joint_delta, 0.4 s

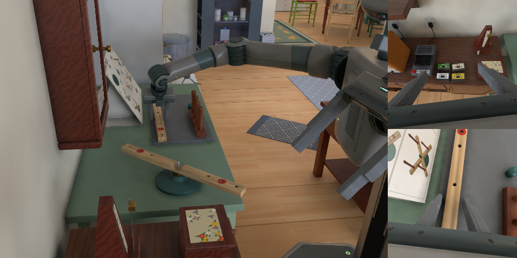R joints 87 37 -100 66 -114 88 110, 763 -460 37, 9 -46 -88, -98 -20 0, 52. L joints 62 112 -14 139 100 -87 -124, 360 499 408, 65 20 -73, 31 -95 2, 128. Torso joints 581. Base. Camera 555 1034 743, 3 -89 -46, -100 -4 1

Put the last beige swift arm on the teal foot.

R495500500498498494501500 B500500500
